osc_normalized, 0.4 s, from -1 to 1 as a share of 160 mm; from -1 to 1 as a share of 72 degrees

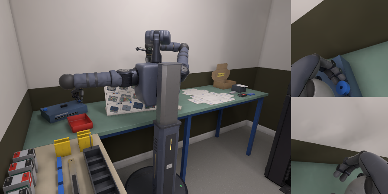R 464 -144 330, 0 0 -100, 86 -50 0, 30, tips 15 24 124, 24 69 125, 6 69 125, -10 40 66, -21 39 60. L 489 478 83, -1 0 -100, -90 -44 1, 29, tips 15 -25 124, 23 -69 125, 6 -68 126, -10 -40 66, -22 -39 59. Base. Camera -947 565 547, 86 -42 -31, -44 -90 1

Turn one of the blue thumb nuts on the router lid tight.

[0.000, 0.000, 0.000, 0.000, 0.000, 0.000, 0.38, 0.000, 0.000, 0.000, 0.000, 0.000, 0.000, 0.000, 0.000, 0.000, 0.000, 0.000, 0.000, 0.000, 0.000, 0.000, -0.002, 0.003, 0.004, 0.002, -0.005, 0.639, 0.40, 0.000, 0.000, 0.000, 0.000, 0.000, 0.000, 0.000, 0.000, 0.000, 0.000, 0.000, 0.000, 0.000, 0.000, 0.000, 0.000, 0.000, 0.000]
